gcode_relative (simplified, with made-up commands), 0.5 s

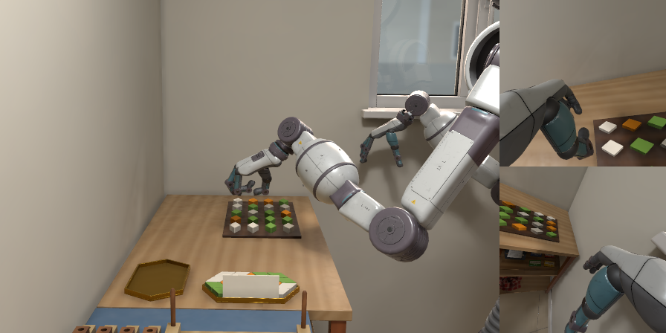R 528 -315 1004, 0 -1 -100, 100 0 0, 119, tips 21 -14 152, 30 130 154, 6 130 155. L 724 294 961, 25 -18 -95, -65 -76 -3, 20, tips 24 -28 133, 25 -84 135, 8 -54 93. Base. Camera -196 1636 1384, 55 -81 -20, -83 -56 1

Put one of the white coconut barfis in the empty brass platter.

T2 G91 G1 X13.7 Y-45.8 Z-54.8 A-3.5 B-1.6 C10.4 S17.6
T2 M100 (thumb) 0.2 -2.6 0.3
